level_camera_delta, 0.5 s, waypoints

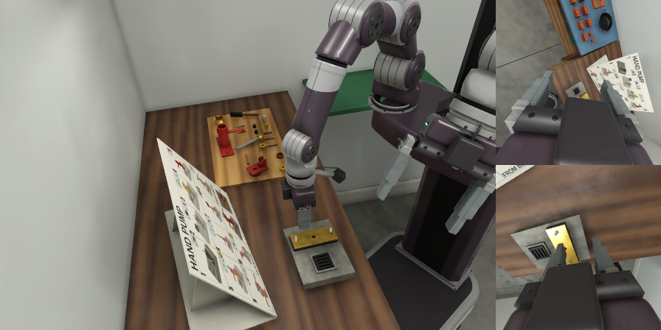R 76 728 633, 2 100 0, -13 0 99, 52. L 210 412 363, -43 86 -28, -86 -30 41, 94. Base. Camera 815, -5 66 75, 100 8 0

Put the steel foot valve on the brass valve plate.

R468504650503532496478 L499500501500500500500 B500500500
